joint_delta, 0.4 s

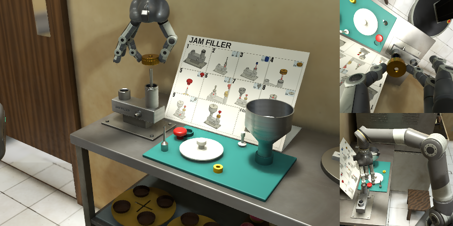R joints 18 18 28 90 -31 87 -166, 597 54 255, 0 5 -100, -87 49 2, 47, tips 0 -36 176, 30 94 176, 0 34 178, -30 95 176. Torso joints 660. Base. Camera 261 -991 562, 32 85 -41, 93 -36 -1

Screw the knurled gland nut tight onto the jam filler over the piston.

R501504502508507487501485t500516495i500500500m500475492r500500500 B500500500
